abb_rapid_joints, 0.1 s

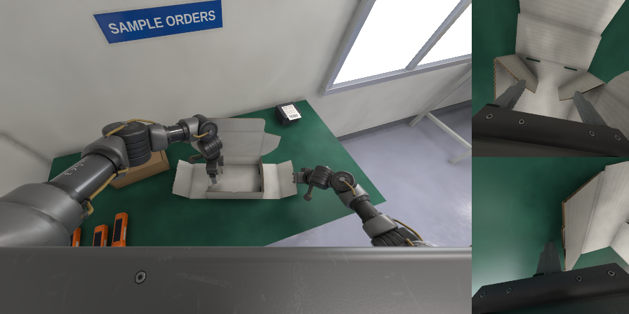R joints 11 28 -24 79 -35 -43 60, 515 -300 27, 42 14 -90, -5 99 12, 0. L joints 62 7 -95 60 -68 -20 50, 520 97 90, 0 0 -100, 100 0 0, 94. Torso joints 938. Base. Head 0 57. Camera 119 0 841, 54 0 -84, 0 -100 0
T_ROB_R: MoveAbsJ [11.2,27.9,-24.1,78.8,-35.4,-43.2,59.6], vmax, fine, tool0;
T_ROB_R: g_MoveTo 0.0;
T_ROB_L: MoveAbsJ [62.0,7.4,-95.2,60.3,-68.1,-19.6,50.2], vmax, fine, tool0;
T_ROB_L: g_MoveTo 94.1;
Set_torso [938.3];
Set_base [0.0,0.0,0.0];
Set_head [0.0,57.3];

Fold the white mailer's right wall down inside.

T_ROB_R: MoveAbsJ [11.2,27.8,-24.3,78.7,-35.2,-43.3,59.4], vmax, fine, tool0;
T_ROB_L: MoveAbsJ [61.4,7.1,-95.5,59.0,-67.2,-19.2,49.1], vmax, fine, tool0;
T_ROB_L: g_MoveTo 94.3;
Set_base [-0.1,0.0,0.0];
Set_head [0.1,57.3];
